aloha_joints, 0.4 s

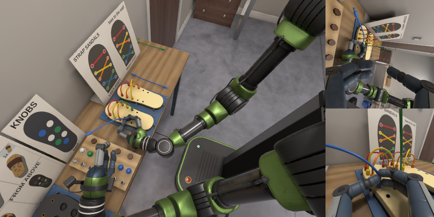R joints -55 16 64 90 48 0, 575 100 873, 84 -54 -2, -53 -83 18, 0, tips 0 -7 129, 12 5 131, -12 9 131. L joints 38 11 101 117 -100 117, 500 274 1064, 30 -89 -34, 10 -33 94, 27, tips 0 23 129, 12 -22 131, -12 -21 131. Torso joints 597. Base. Camera 303 363 1586, 16 -46 -87, -93 -37 3
[0.671, 0.194, 1.769, 2.034, -1.740, 2.050, 0.21, 0.000, 0.023, 0.129, 0.012, -0.022, 0.131, -0.012, -0.021, 0.131, -0.958, 0.273, 1.118, 1.578, 0.832, 0.002, 0.00, 0.000, -0.007, 0.129, 0.012, 0.005, 0.131, -0.012, 0.009, 0.131, 0.597, 0.000, 0.000, 0.000]

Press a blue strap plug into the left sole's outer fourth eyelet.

[0.671, 0.195, 1.767, 2.033, -1.739, 2.050, 0.21, 0.000, 0.023, 0.129, 0.012, -0.022, 0.130, -0.012, -0.022, 0.131, -0.958, 0.274, 1.106, 1.573, 0.831, 0.012, 0.00, 0.000, -0.001, 0.126, 0.012, 0.000, 0.128, -0.012, 0.004, 0.128, 0.596, 0.000, 0.000, 0.000]
